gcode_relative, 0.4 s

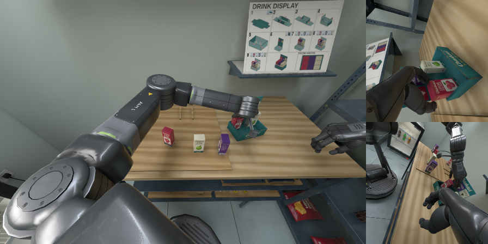R 587 -249 133, 0 -1 -100, -26 97 -1, 31, tips 15 24 124, 24 70 126, 7 70 126, -10 40 66, -22 39 60. L 638 78 115, 41 48 -77, -76 65 0, 57, tips 15 -10 124, 23 -82 125, 6 -83 125, -10 -40 64, -22 -40 58. Base. Head 35 43. Camera 76 46 544, 58 41 -70, 57 -82 -2

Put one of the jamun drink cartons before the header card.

T1 G91 G1 X0.0 Y0.0 Z0.0 A0.0 B0.0 C0.0 S30.9
T2 G91 G1 X0.0 Y0.0 Z0.8 A0.0 B0.0 C0.0 S57.8
T2 M100 (ring) 0.0 0.1 2.2
T2 M100 (little) 0.1 0.5 1.3
